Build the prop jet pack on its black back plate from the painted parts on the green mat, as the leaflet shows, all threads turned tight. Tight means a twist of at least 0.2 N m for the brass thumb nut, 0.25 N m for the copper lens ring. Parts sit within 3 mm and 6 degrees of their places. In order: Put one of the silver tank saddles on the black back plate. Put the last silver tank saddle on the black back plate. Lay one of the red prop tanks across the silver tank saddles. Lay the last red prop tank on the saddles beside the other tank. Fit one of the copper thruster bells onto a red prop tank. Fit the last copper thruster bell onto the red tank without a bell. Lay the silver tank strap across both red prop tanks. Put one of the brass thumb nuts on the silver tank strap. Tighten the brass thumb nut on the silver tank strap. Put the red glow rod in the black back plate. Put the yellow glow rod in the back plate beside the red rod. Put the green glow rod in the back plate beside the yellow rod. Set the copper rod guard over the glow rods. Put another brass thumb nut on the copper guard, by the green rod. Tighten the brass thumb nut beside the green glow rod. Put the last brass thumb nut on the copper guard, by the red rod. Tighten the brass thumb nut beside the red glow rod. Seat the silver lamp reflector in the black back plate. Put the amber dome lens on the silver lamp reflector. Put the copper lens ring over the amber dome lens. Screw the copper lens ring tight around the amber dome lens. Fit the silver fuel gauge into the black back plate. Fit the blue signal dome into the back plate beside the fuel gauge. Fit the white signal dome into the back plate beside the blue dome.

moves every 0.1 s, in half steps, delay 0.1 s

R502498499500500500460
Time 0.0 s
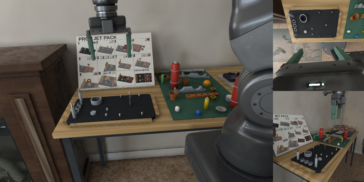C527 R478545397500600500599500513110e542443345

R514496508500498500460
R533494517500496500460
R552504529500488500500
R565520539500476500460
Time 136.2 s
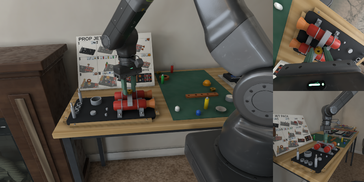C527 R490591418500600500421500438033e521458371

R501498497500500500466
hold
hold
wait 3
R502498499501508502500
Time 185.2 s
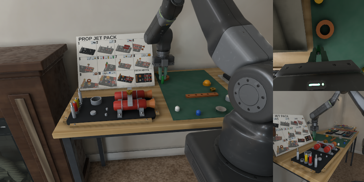C527 R534602478500600500599500512014e541479411

hold
R501486497
R499466498
R486446491
R461434477
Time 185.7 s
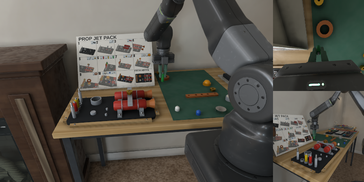C527 R533597478500600500599500512014e541477409

R436440463500502500500
R418458455
R408476450
R404488447500502500500
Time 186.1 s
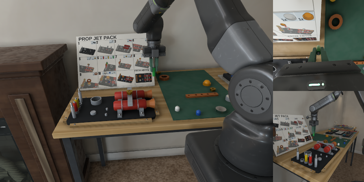C527 R521587471500600500599500512014e536470400

R404494447
R404496447501502502500
R404498447
R404498447498502501500
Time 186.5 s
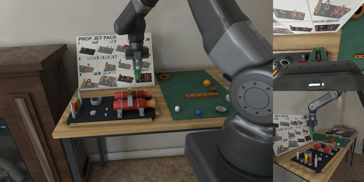C527 R497585458500600501600500510014e526468392

R404498447
R407496448501502502500
R406496446501502502500
R406496446500502500500
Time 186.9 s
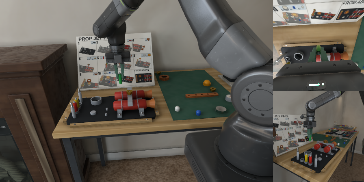C527 R475585446500600500600500508014e516469385

R406498446500502500500
R405498449
R405500449499502503500
R407506448
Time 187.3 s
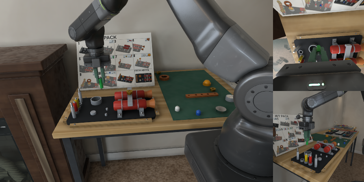C527 R454585435500600500600499507014e506473378

R411514449500502500500
R417526453
R437536465
R466542479
